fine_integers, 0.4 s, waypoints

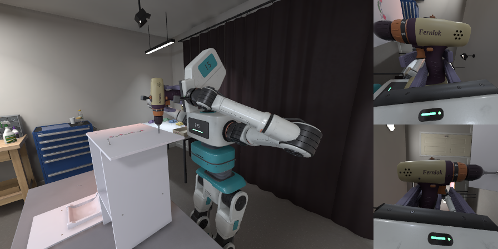R 348 85 663, 9 100 0, -12 1 -99, 90. L 314 41 687, 0 -100 7, 18 7 98, 47. Base. Camera 652 725 703, -50 -84 -22, -85 52 -3
34790,8465,66346,-15668,1633,200,9025,31372,4110,68730,14980,1386,-1414,4674,0,0,0

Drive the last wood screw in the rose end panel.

36604,8742,70723,-15891,1201,303,9018,33038,4414,72823,15095,1522,-1459,3687,14,-10,-2
